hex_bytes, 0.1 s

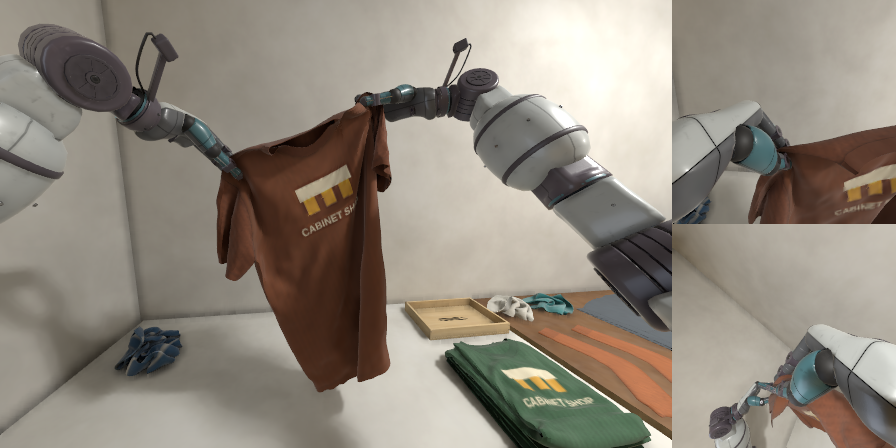R 64 -201 562, -86 18 -47, -48 -1 88, 0, tips 20 46 153, 31 61 155, 5 59 153. L -224 -47 520, 58 68 44, 37 27 -89, 0, tips 21 -51 154, 31 -66 156, 6 -64 154. Base. Head -8 8. Camera 566, 0 14 99, 100 0 0

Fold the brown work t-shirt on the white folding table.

7F88247D57917FB803FFF80080080080080080080080080082D7B77BD82D7C381AFFF800800800800800800800800800800800800800800
